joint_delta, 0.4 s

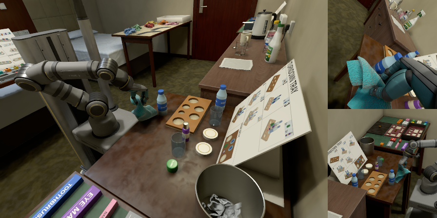R joints -49 -50 -33 137 -3 58 -39, 281 75 95, 1 -1 -100, 51 86 0, 5, tips 15 20 105, 18 38 104, 4 37 104. Torso joints 268. Base. Camera 687 -379 481, -44 69 -58, 86 50 -7

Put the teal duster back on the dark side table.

R543558806562580370787495t500528491i497485493m500493496 B500500500
